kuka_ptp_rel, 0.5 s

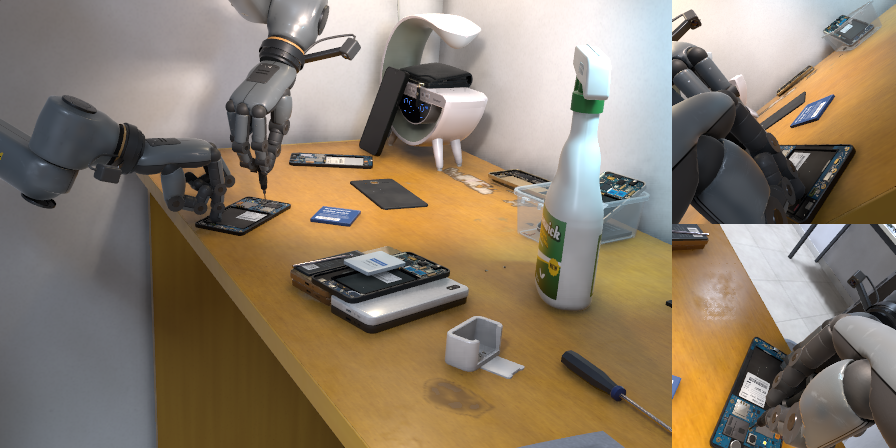R joints 60 19 -69 48 84 -106 -155, 547 -147 69, 0 0 -100, -97 -26 0, 0, tips 17 38 122, 24 53 124, 6 56 124, -14 43 56. L joints 10 1 -66 65 -66 -46 97, 465 -154 16, 46 -13 -88, -85 23 -48, 0, tips 23 -44 81, 23 -38 119, 6 -44 75, -13 -40 67. Torso joints 722. Base. Camera -174 -1048 377, 65 68 -32, 73 -68 4

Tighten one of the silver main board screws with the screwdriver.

R: PTP_REL {A1 -0.35, A2 -0.75, A3 -0.27, A4 -1.01, A5 -0.31, A6 0.62, A7 -0.38}
R: SET_thumb({thumb_x 0.1, thumb_y -1.7, thumb_z 1.2})
R: SET_index({index_x 0.0, index_y 2.0, index_z 1.0})
R: SET_middle({middle_x 0.0, middle_y 2.0, middle_z 2.0})
L: PTP_REL {A1 0.08, A2 -0.05, A3 0.03, A4 -0.15, A5 0.03, A6 0.06, A7 0.05}
